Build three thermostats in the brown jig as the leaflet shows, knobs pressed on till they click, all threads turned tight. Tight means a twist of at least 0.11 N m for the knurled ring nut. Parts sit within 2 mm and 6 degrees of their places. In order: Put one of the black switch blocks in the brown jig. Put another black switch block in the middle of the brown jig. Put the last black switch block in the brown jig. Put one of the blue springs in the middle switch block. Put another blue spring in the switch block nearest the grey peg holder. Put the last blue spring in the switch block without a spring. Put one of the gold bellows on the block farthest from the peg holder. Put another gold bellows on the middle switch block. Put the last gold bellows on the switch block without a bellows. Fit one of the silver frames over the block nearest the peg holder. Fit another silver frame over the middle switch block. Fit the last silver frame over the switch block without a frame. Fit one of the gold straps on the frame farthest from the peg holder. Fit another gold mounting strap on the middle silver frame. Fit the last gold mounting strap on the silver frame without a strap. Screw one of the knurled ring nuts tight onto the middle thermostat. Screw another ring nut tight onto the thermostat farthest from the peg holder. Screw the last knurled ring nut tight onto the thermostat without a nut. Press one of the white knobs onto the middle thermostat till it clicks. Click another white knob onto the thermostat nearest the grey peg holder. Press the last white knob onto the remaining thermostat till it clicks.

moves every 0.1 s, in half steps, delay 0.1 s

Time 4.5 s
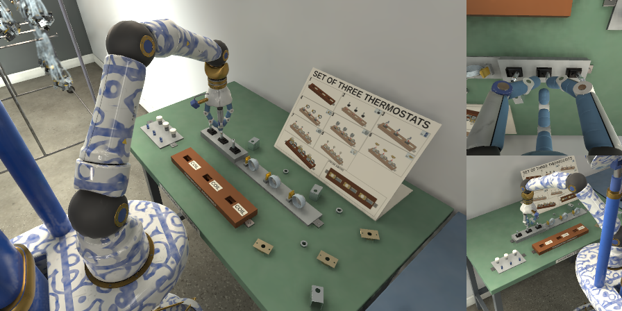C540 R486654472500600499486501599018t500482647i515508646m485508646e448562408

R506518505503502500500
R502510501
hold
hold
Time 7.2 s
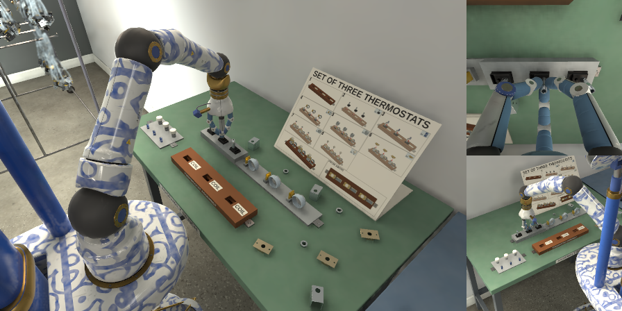C540 R486662474500600501487499599006t500488646i509505646m491505646e449565411

R499462480
R496466459
R494476431
R492486411
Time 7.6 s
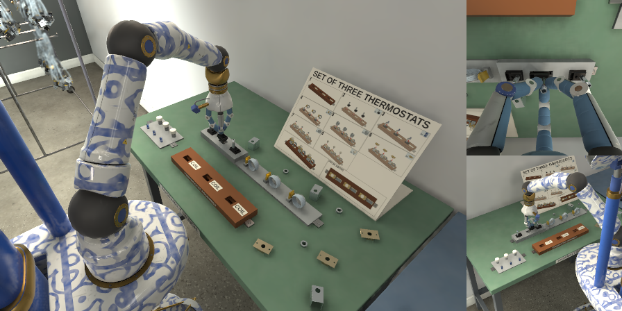C540 R485655466500600501487499599006t500488646i509505646m491505646e447557403

R492494403497498500500
R494498400
R496500398
R499500398
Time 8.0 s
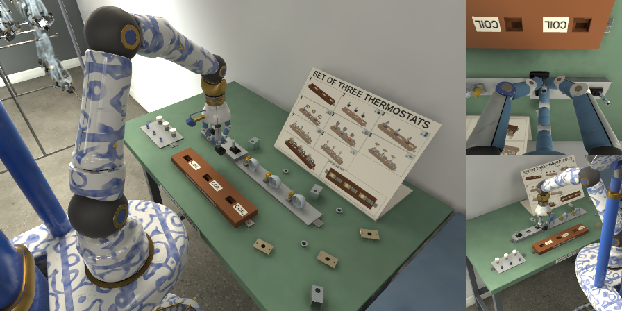C540 R484655444500600501486499599006t500488646i509505646m491505646e444548389

R503500399
R508500399
R517500401
R523500403
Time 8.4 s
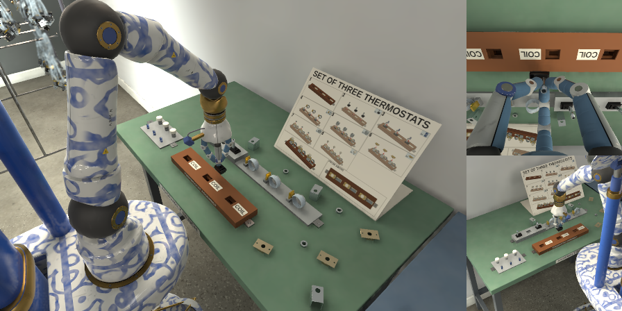C540 R486655422500600501486499599006t500488646i509505646m491505646e442543375

R530502407
R534504415498498499500
R527508439
R517512462
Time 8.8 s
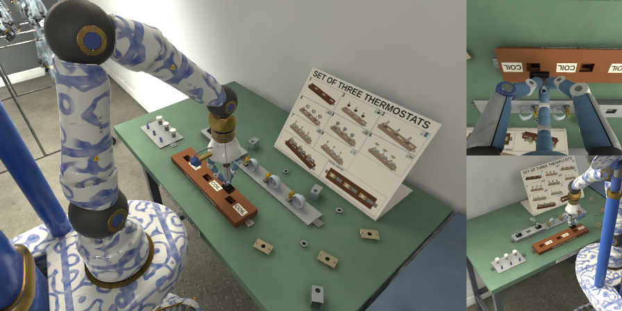C540 R492656405500600501485499599006t500488646i509505646m491505646e442541368

R507508482i494495497m505496497
hold
R500500500
hold
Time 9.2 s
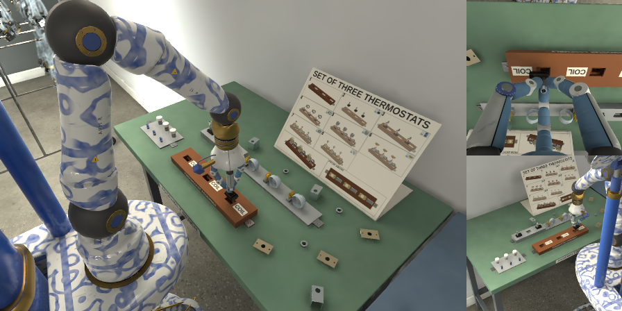C540 R493657403500600500485500599006t500488646i509505646m491504646e443541368

hold
hold
R498504506496500505500
R497508513494502510500e512510532
R498512509e511508530
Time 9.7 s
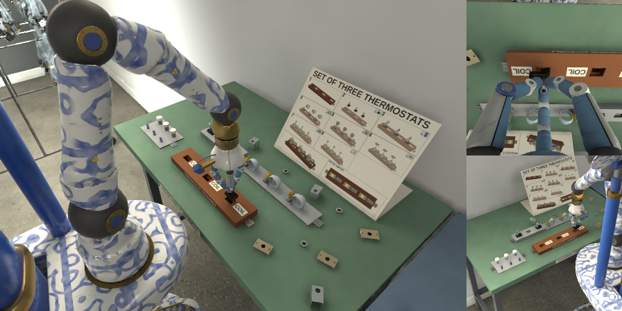C540 R492658403498600498485501599006t500488646i509505646m491504646e444542372

R500516503e508506518
R500518497
R500518500
R500516500
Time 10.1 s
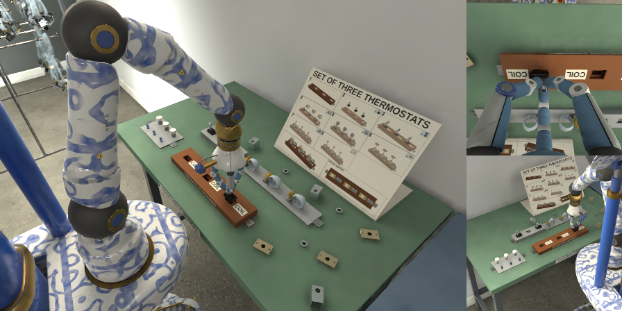C540 R492662404496600497486502599006t500488646i509505646m491504646e446543375

R500514500
R500508500
hold
hold
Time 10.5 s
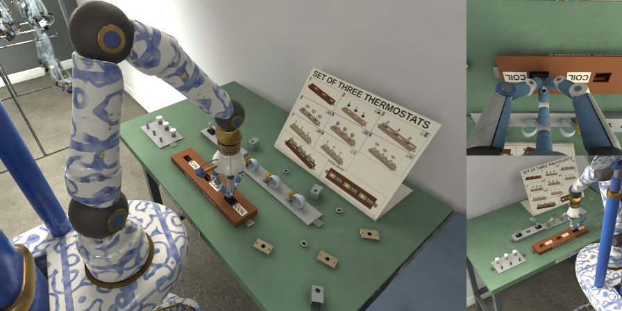C540 R492664404496600497486502599006t500488646i509504646m491504646e447544376

Rt500503499i497498498m503499499
Rt500499500i499500500m501500500
Ri501500500m499500500
Rt500498500i502501500m498501500
Rt500498500i502501500
hold
Ri502502500m498501500
Ri502502500m498502500
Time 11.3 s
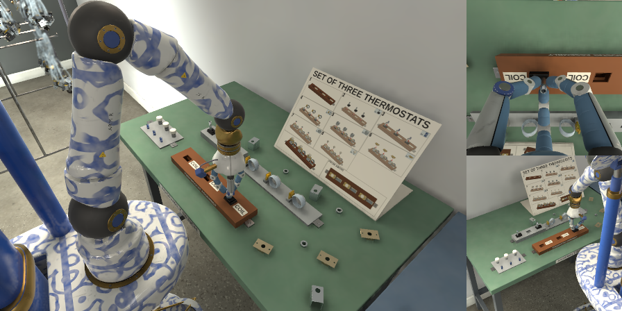C540 R492664404496600497486502599012t500485646i512506646m488506646e447544376

hold
Rt500499500
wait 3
R500480500t500497500i503502500m497502500
R500458506
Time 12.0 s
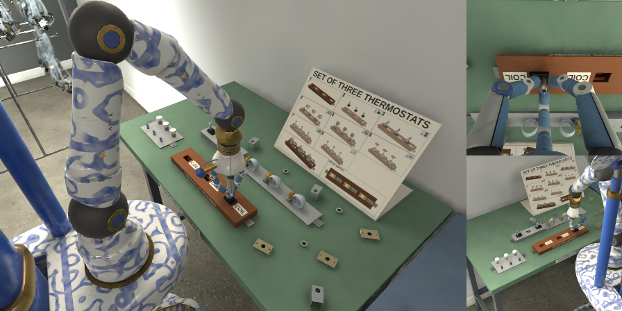C540 R492664404496600497486502599015t500484646i513508646m487508646e446543375

R502450528
R504452556
R507470583501500498500
R508488597
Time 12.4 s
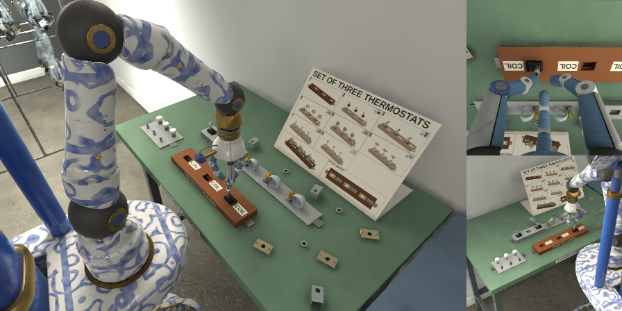C540 R493653413496600497486502599022t500481646i516509646m484509646e445543376

R509500603501500498500
R508504607503500497500
R508504607
R509504603504502498500
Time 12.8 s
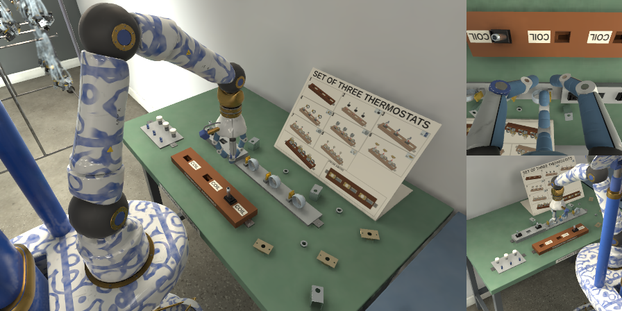C540 R494653435498600498486502599022t500481646i516509646m484509646e448549389

R509506603505502497500e509538563
R507508596
R505512573
R504514544
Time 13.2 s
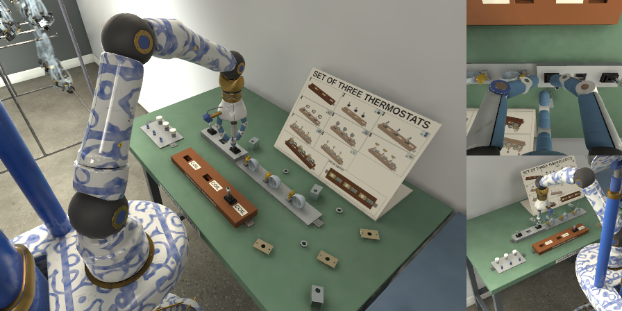C540 R496654456499600499487501599022t500481646i516509646m484509646e451557402

R503508518
R500502506
R500500500501500498500
hold
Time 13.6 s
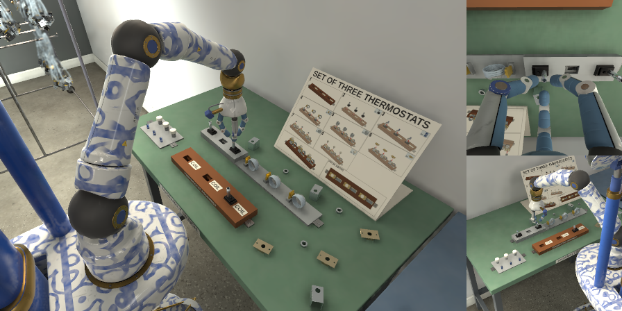C540 R496656460499600500487500599022t500481646i516509646m484509646e451559404

R500502500
R500510500
R500520500t500502500i498499500m502499500
R501526498t500501500i497498499m502499499
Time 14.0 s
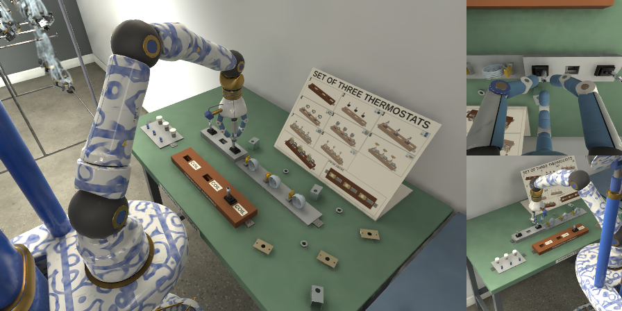C540 R496657460500600500487500599022t500481646i516509646m484509646e451559404

R501528498t500504498i493496497m506496497
R501524498t500499500i499500500m500500501
R500516500t500502499i497498499m503499499
R500508500t500504499i495497498m505497498
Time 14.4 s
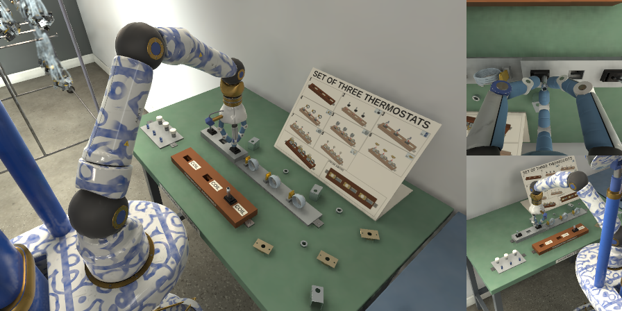C540 R496663460500600500487500599015t500483645i512507645m487508646e452561406

Rt500499501i502501501m500500501
Rt500498501i501501501m499501501
Rt500501500i497498499m502499499
Rt500504498i494496497m506497497
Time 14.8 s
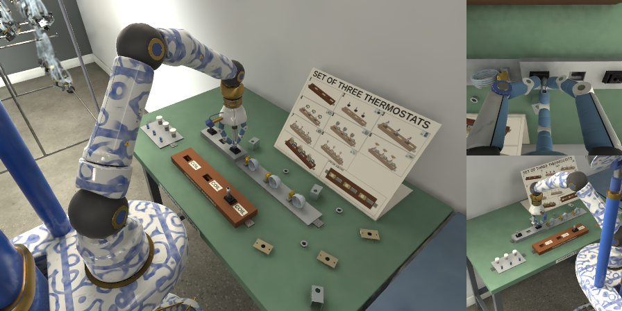C540 R496663460500600500487500599013t500484646i512507645m488507646e453561406

Rt500500501i501500501m499500501
Rt500501502i504502502m496502502
Rt500499501i500501501m499500501
Rt500504498i493497497m506496497
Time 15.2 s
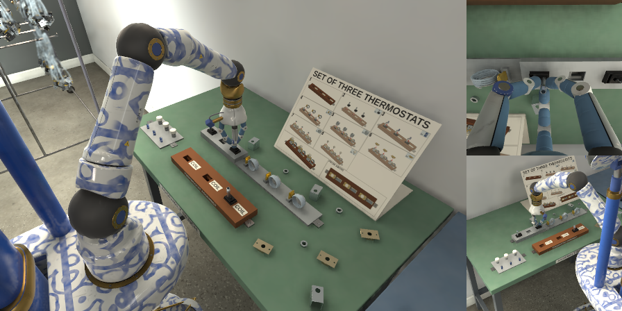C540 R496663460500600500487500599012t500486646i511506646m488507646e452561406

Rt500505497i491495496m509495496
Rt500503501i502501501m498502501
Rt500500501i501500500m500501500
Rt500503499i495498498m504497498
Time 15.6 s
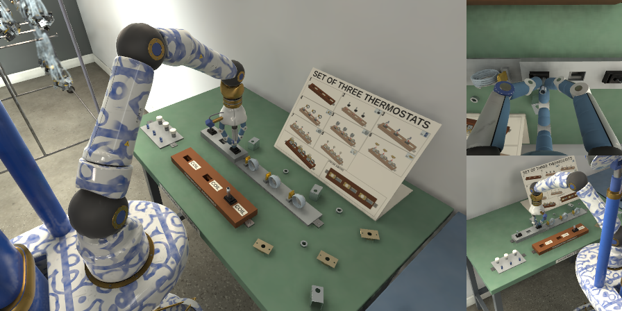C540 R496663460500600500487500599008t500488646i510506646m489506646e452561406

Rt500503497i493496496m507496496
Rt500505497i492496496m507496497
Ri494496497
hold
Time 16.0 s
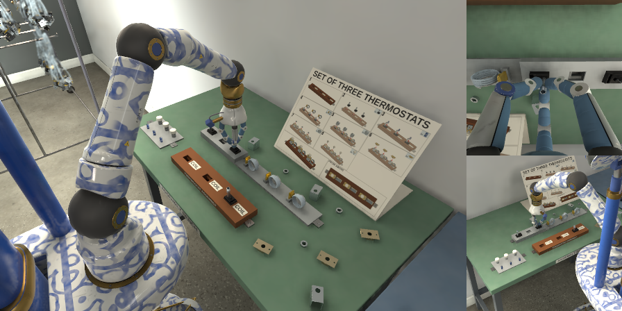C540 R496663460500600500487500599006t500488645i508505645m491505645e452561406

hold
R500482500
R498466496
R490462484
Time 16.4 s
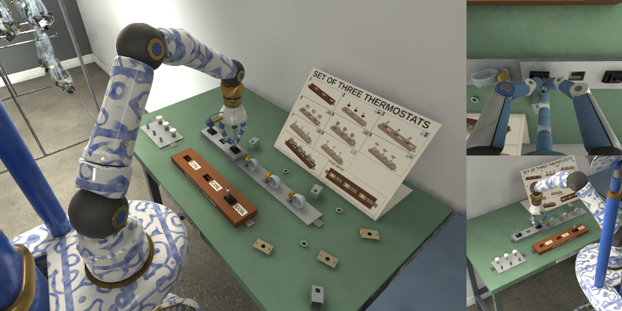C540 R496661460500600500487500599006t500488645i508505645m491505645e452560404

R478466468
R461476447
R448486429
R443494419
